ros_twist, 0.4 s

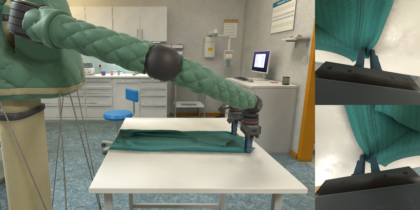R 971 -164 815, 0 0 -100, 4 100 0, 16. L 984 76 816, 0 -1 -100, 4 100 -1, 15. Base. Camera 561 -1174 1228, 0 98 -20, 100 0 0

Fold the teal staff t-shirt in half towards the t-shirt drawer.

right_twist: {linear: {x: 0.000, y: 0.003, z: 0.000}, angular: {x: -0.01, y: 0.01, z: 0.00}}
right_gripper: {position: 0.009}
left_twist: {linear: {x: -0.001, y: -0.003, z: 0.000}, angular: {x: -0.02, y: -0.02, z: 0.00}}
left_gripper: {position: 0.009}
cmd_vel: {linear: {x: 0.000, y: 0.000}, angular: {z: 0.000}}
